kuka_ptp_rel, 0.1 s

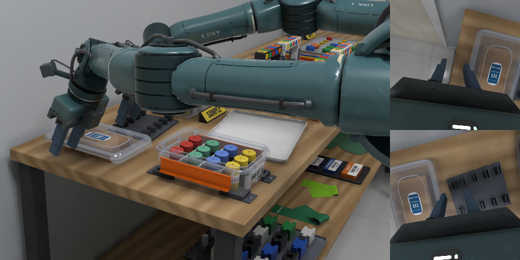R joints 92 7 -115 44 -89 56 -139, 700 -111 797, 42 -3 -91, 1 -100 4, 40. L joints 85 7 -96 43 73 -64 41, 699 96 797, 42 4 -91, 0 -100 -4, 40. Torso joints 282. Base. Camera 3 802 1213, 46 -81 -36, -86 -50 4

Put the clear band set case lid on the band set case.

R: PTP_REL {A1 -0.22, A2 -0.59, A3 0.04, A4 -0.62, A5 0.00, A6 0.05, A7 0.01}
L: PTP_REL {A1 -0.15, A2 -0.61, A3 0.05, A4 -0.62, A5 -0.09, A6 0.04, A7 0.02}
